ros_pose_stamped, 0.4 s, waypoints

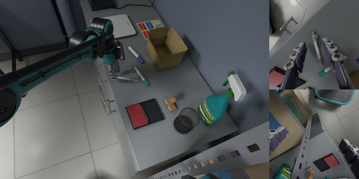R 379 -205 222, 0 0 -100, 0 100 0, 116. L 780 148 44, 4 -17 -98, 97 25 0, 38. Camera 354 -93 697, 50 16 -85, 41 -91 7
right_pose: {position: {x: 0.3785, y: -0.2052, z: 0.2220}, orientation: {x: 0.000, y: -1.000, z: 0.000, w: 0.001}}
right_gripper: {position: 0.1160}
left_pose: {position: {x: 0.7799, y: 0.1478, z: 0.0437}, orientation: {x: 0.609, y: 0.788, z: -0.055, w: 0.070}}
left_gripper: {position: 0.0383}

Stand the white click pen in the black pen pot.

right_pose: {position: {x: 0.3786, y: -0.2053, z: 0.2220}, orientation: {x: 0.000, y: -1.000, z: 0.000, w: 0.000}}
left_pose: {position: {x: 0.7812, y: 0.1500, z: 0.0169}, orientation: {x: 0.609, y: 0.788, z: -0.055, w: 0.069}}
